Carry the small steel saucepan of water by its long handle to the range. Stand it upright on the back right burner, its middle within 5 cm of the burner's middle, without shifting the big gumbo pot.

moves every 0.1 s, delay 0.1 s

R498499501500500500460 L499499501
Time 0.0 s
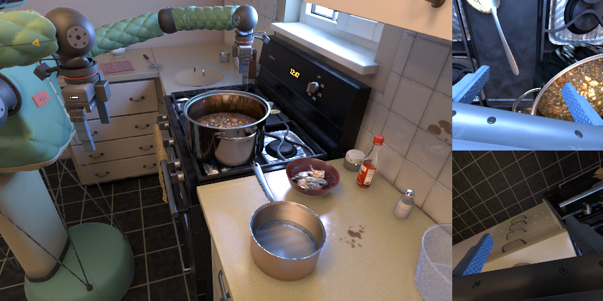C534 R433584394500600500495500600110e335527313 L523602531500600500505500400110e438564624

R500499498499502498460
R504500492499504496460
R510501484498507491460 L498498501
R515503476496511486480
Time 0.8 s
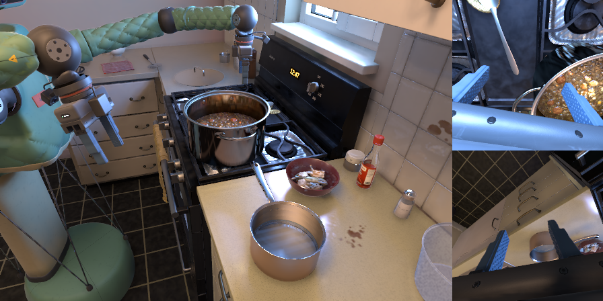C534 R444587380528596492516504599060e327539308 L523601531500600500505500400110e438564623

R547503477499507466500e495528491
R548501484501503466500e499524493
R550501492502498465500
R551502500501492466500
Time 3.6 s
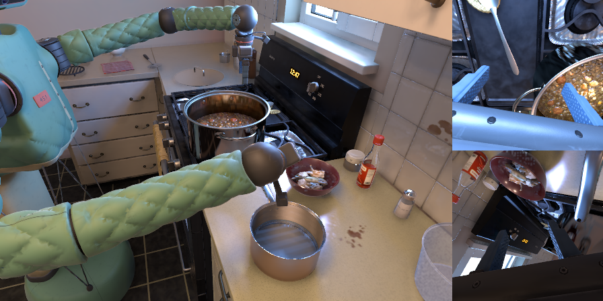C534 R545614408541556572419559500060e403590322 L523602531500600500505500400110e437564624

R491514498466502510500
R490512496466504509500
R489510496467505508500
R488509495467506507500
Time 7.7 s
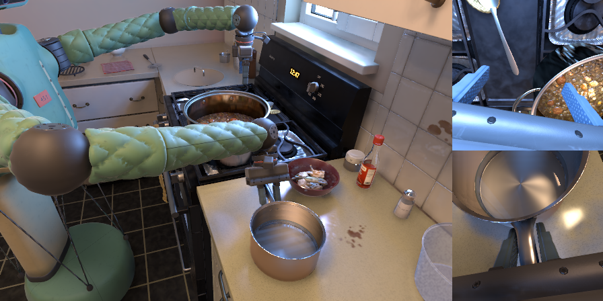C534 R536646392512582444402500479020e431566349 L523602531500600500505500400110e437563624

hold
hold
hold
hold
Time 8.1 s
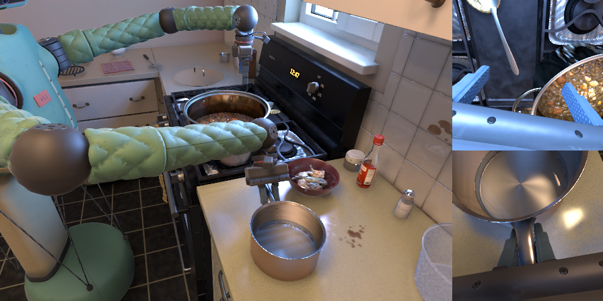C534 R536646392512582444402500479020e431566349 L523602531500600500505500400110e437563624

hold
R499494501
R499489501
R499482501
R499474501
R498470501496500499500
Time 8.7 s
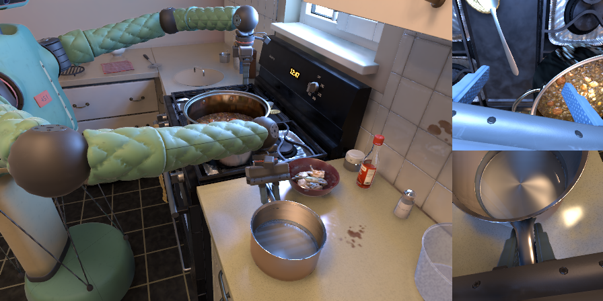C534 R536645392511584447402500479020e430566348 L524602531500600500505500400110e437563624

R498469501
R498470504
R499476504
R500484502
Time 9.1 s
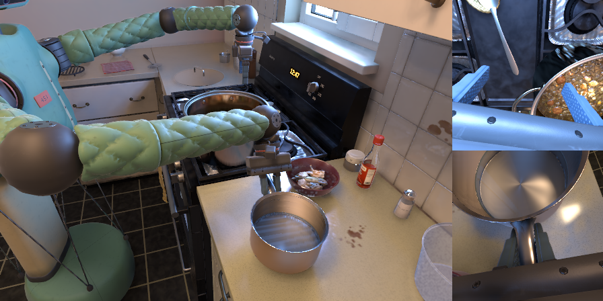C534 R536636393511585449402500479020e429563347 L523601531500600500505500400110e437563624

hold
hold
R498493500492500498500
R498492501490500498500
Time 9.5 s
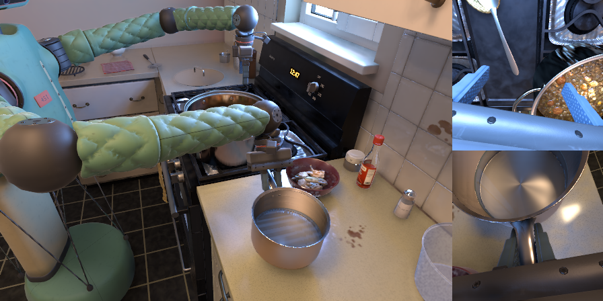C534 R536634393511585449402500479020e428562347 L523602531500600500505500400110e437563624

R498491502491500498500
hold
R498492501494499498500
R498492501493498498500
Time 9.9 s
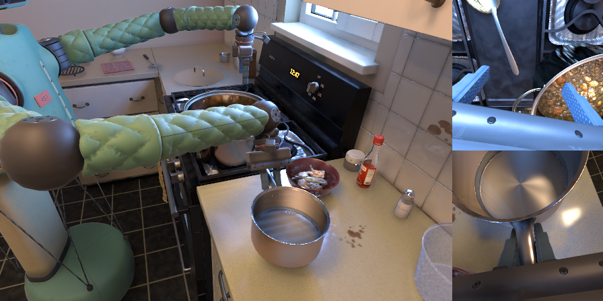C534 R536634393512583446402500479020e429562348 L523602531500600500505500400110e437563624

R497491502492496499500
R497488503493493499500e504498506
R496486504494490499500e500499501
R495484504494487499500e497498498
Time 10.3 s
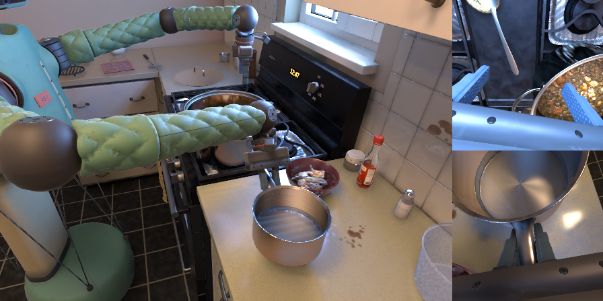C534 R536633393516582445404500472020e428561346 L523602531500600500505500400110e437563624

R494484504493486499500e496494498
R494484504493484498500e495496496
R495484504494484498500e494497495
R495484505494483498500e493497494
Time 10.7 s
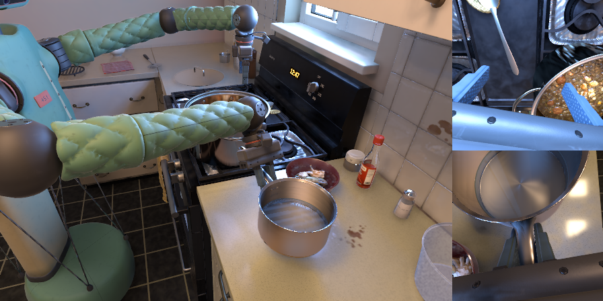C534 R534630395528582450413499450020e422560341 L523602531500600500505500400110e437563624

R496483505494483498500e492497493
R496483505494484497500e493497494
R496484506495483497500e492499493
R497484507495483497500e492499493
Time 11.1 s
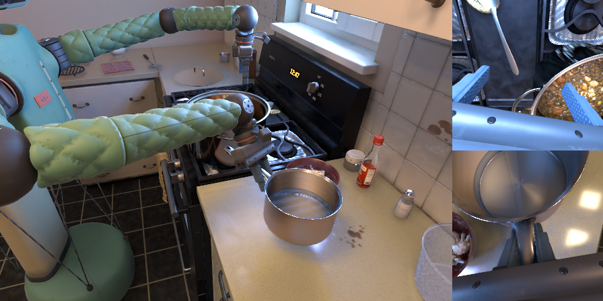C534 R533626396540582459431498428020e416559336 L523602531500600500505500400110e437563624

R498483507496484496500e494499495
R499483508496484496500e495501495
R499484509496483495500e495502495
R500485509496483495500e496502496
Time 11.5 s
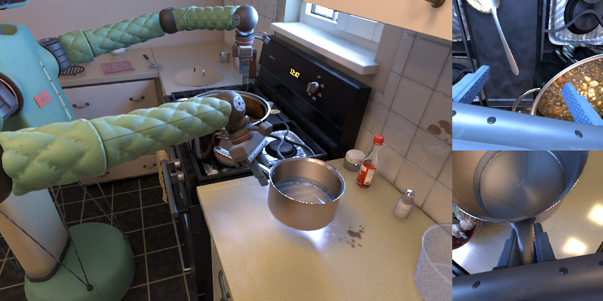C534 R532623399549583472454497411020e411559331 L523602531500600500505500400110e437563624

R501486510497483495500e496503496
R502486511497484495500e499504498
R504486511498483494500e499504498
R505487512498484494500e500503499
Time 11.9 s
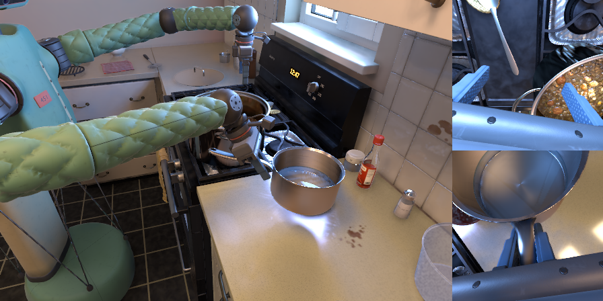C534 R533621403553584487481496402020e407560328 L523602531500600500505500400110e437564624

R505487512499484495500e502502501
R507487514499483495500e503504501
R508487514500483494500e505506502
R509488514500484493500e506506503
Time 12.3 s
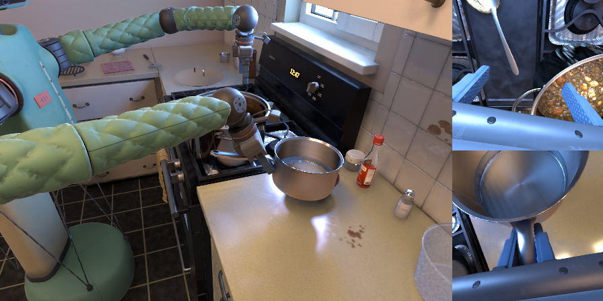C534 R536619408553585502510496401020e407560328 L523602531500600500505500400110e437564624

R510489514500484494500e509507505
R511489515501484494500e510507506
R512489517502483494500e513509508
R513490517502484494500e514509509
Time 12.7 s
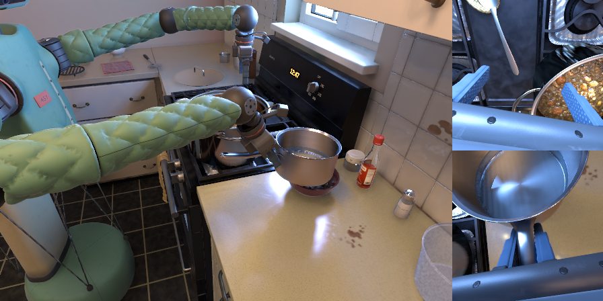C534 R540618414550585517537496407020e410561330 L523602531500600500505500400110e437563624

R514491517502484495500e517509512
R515491518502484495500e518512513
R516492520503483495500e520515515
R517492522503483495500e524515519
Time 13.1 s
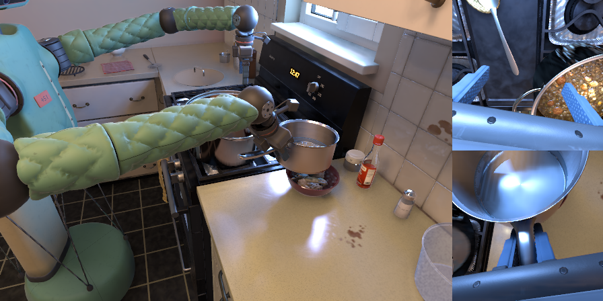C534 R546618421542586529562497421020e416564334 L523602531500600500505500400110e437563624

R517493522504484495500e524517520
R517494523504484496500e526519523
R517494525504483496500e527519526
R517495527504483497500e530519531
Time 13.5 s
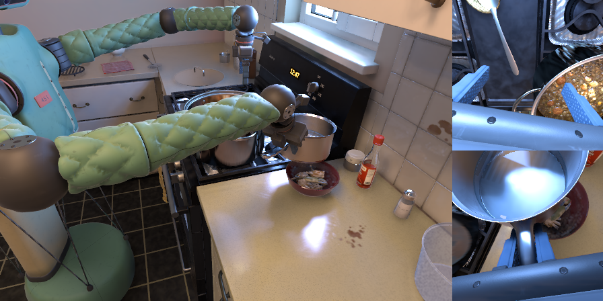C534 R554619430531586540581498442020e426568343 L523602531500600500505500400110e437563624

R517497528505484497500e529518533
R517500530505484497500e529520536
R516501532505484497500e531523540
R515503536505483499500e532526545 Le506504490
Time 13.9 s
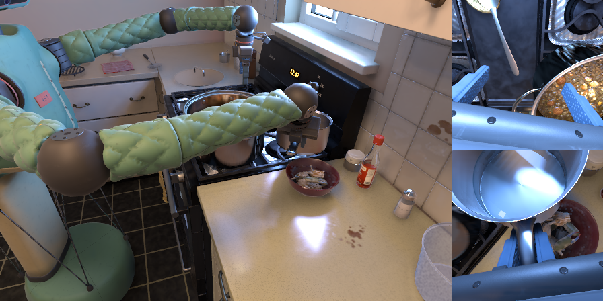C534 R562621441519587547594498466020e437572356 L523602531500600500505500400110e437563624

R513505538506484499500e530526548 Le506506491
R508507536505487499500e524522544
R504506534505490499500e521521539 Le506505491
R500505532506492499500e517521535 Le506504491
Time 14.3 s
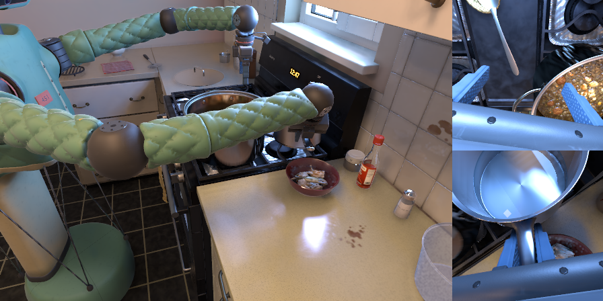C534 R568627457505587549600499491020e449577373 L523602531500600500505500400110e437563624

R497505533507493500500e515522533 Le506504491
R495506532506495500500e513521530 Le506504491
R494506532505497500500e511519527 Le506504491
R492504531506498500500e510518523
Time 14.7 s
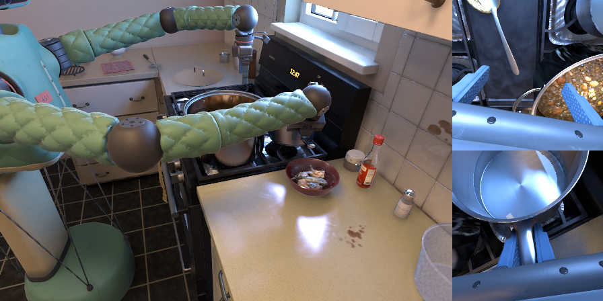C534 R568632468500587550600500501020e453581383 L523602531500600500505500400110e437563624

R491502527506498501500e508518520 Le507507491
R492502518e505516515
R494502510506499500500e505515512
R497503503e505514512
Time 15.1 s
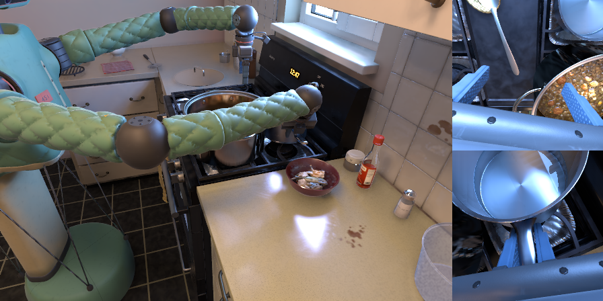C534 R565638481499586551600499503020e455583387 L523602531500600500505500400110e437563624

R498503500e505515515 Le506507492
R499501499e505511514
Re505508515 Le506506492
R498499500e505507515 Le506508492
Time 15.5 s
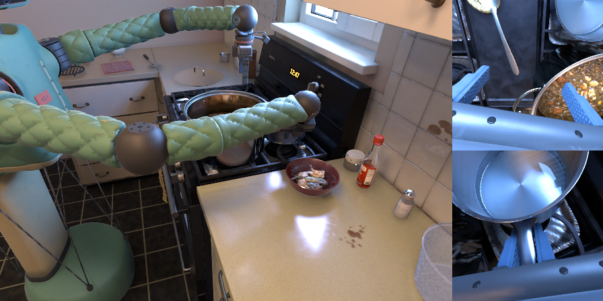C534 R565640482499583555600499504020e455586387 L523602531500600500505500400110e437563624

Re505504514
Re505502514
Re505502515
Re505502515
